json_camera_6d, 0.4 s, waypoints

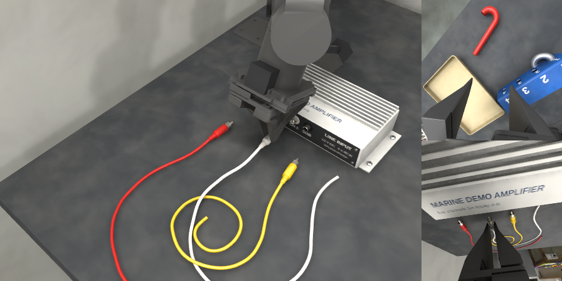R 83 -12 657, -24 83 49, 76 48 -43, 10. L 371 217 332, -19 76 62, 11 -61 78, 75. Camera 1310, -2 -68 -73
{"right": {"position": [0.083, -0.012, 0.657], "rotation": [0.598, -0.273, 0.754, 0.764, 0.479, -0.433], "gripper": 0.010}, "left": {"position": [0.371, 0.217, 0.332], "rotation": [-0.976, -0.214, -0.031, 0.109, -0.613, 0.782], "gripper": 0.075}}

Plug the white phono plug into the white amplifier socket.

{"right": {"position": [0.091, -0.015, 0.661], "rotation": [0.632, -0.247, 0.735, 0.730, 0.509, -0.457], "gripper": 0.000}, "left": {"position": [0.371, 0.217, 0.332], "rotation": [-0.976, -0.214, -0.031, 0.110, -0.613, 0.782], "gripper": 0.075}}
